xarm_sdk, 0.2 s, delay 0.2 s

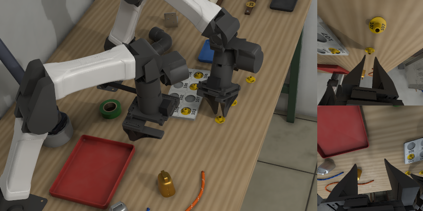R 269 9 107, -5 1 -100, 1 100 1, 75. L 430 181 31, -6 -50 -86, 98 -18 3, 25. Camera 763 -757 1083, -34 62 -71, 92 37 -12
right.set_servo_cartesian([269.1, 8.8, 107.2, 179.3, -2.8, 179.7])
right.set_gripper_position(850)
left.set_servo_cartesian([430.1, 181.2, 31.4, 177.7, 30.1, 78.5])
left.set_gripper_position(282)

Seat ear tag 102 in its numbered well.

right.set_servo_cartesian([268.9, 9.0, 107.2, 179.3, -2.8, 179.7])
left.set_servo_cartesian([428.9, 181.5, 25.3, 178.8, 30.0, 79.0])
